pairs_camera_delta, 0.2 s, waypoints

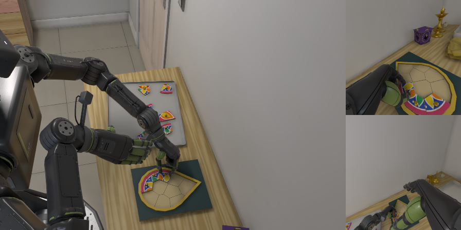R -119 61 1002, 21 -7 97, 90 40 -17, 96, tips 15 -12 123, 21 106 124, 4 106 125, -13 107 122, -28 104 102. L -27 217 1411, -18 90 40, -98 -22 4, 13, tips 15 -27 124, 16 -66 126, 7 -45 71, -10 -41 62, -21 -39 57. Base. Camera 1264, 8 -64 -77

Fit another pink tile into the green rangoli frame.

R: position x=+0 y=+0 z=+0 | L: position x=+3 y=-18 z=-10 grip=+2 thumb thumb_x=+0 thumb_y=+1 thumb_z=+0 index index_x=+0 index_y=-1 index_z=+0 middle middle_x=-1 middle_y=+0 middle_z=+2 ring ring_x=+0 ring_y=+0 ring_z=+1 little little_x=+0 little_y=+0 little_z=+2 | base forward=-1 left=+0 turn_left=+0.0
